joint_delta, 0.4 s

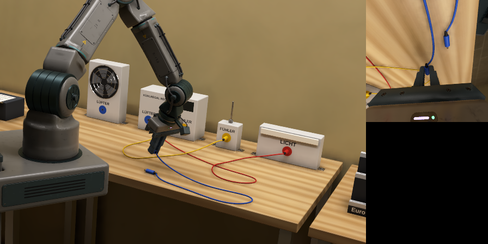R joints -36 44 -38 121 70 52 -154, 466 123 57, -7 38 -92, -98 -18 1, 12. Torso joints 544. Base. Camera -555 -1428 684, 56 78 -27, 82 -56 9

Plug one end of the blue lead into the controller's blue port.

R353469499486601404823489 B500500500
